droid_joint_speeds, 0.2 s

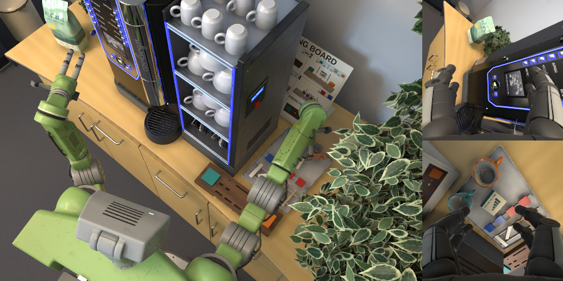R joints 4 65 21 22 129 134 -89, 713 -245 134, 3 -2 -100, -82 -57 -2, 80, tips 18 -48 147, 18 48 147, -18 48 147, -18 -48 146. L joints 49 12 80 83 137 145 -89, 443 524 440, 74 50 -44, 60 -20 78, 126, tips 18 74 147, 18 -74 147, -18 -74 147, -18 74 147. Torso joints 638. Base. Camera -19 -275 1493, 39 23 -89, 47 -88 -2

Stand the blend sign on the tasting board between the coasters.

[0.01, -0.04, 0.04, -0.08, 0.12, -0.16, -0.61, 0.37, 0.000, 0.000, 0.000, 0.000, 0.000, 0.000, 0.000, 0.000, 0.000, 0.000, 0.000, 0.000, 0.00, 0.00, 0.00, 0.00, 0.00, 0.00, 0.00, 0.00, 0.000, 0.000, 0.000, 0.000, 0.000, 0.000, 0.000, 0.000, 0.000, 0.000, 0.000, 0.000, 0.000, 0.000, 0.000, 0.00]
